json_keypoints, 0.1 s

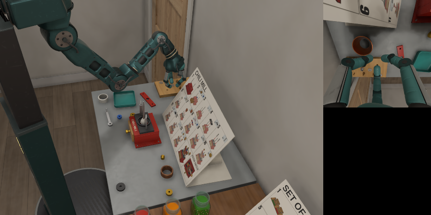R 547 -79 124, 0 -2 -100, -64 77 -1, 24, tips 0 -20 152, 18 10 152, -18 10 152. Base. Camera -202 -985 1025, 45 59 -67, 81 -58 3
{"arm": {"points": [547.0, -77.4, 243.8, 561.1, -96.4, 124.1, 532.8, -62.2, 123.5], "thumb": [0.0, -20.5, 152.3], "index": [17.7, 10.2, 152.3], "middle": [-17.9, 10.3, 152.4]}, "base": [0.0, 0.0, 0.000]}

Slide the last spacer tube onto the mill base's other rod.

{"arm": {"points": [571.9, -75.4, 287.7, 586.2, -95.7, 168.2, 557.1, -61.8, 167.3], "thumb": [0.0, -20.2, 152.3], "index": [17.7, 10.3, 152.2], "middle": [-18.3, 10.7, 151.9]}, "base": [0.1, 0.0, 0.000]}
